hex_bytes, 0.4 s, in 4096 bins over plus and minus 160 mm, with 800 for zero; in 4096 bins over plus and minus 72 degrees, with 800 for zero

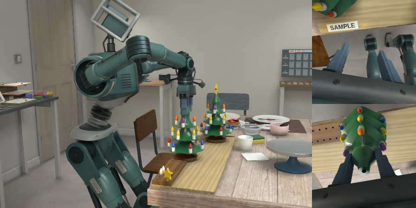R 123 307 1523, 1 100 0, 25 0 97, 41. L 150 351 1778, 0 100 0, -62 0 -79, 55. Base. Camera 535, 0 18 98, 100 2 0

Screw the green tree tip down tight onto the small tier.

7FC7FE803801801CEFAE2800800800800800800801800800800
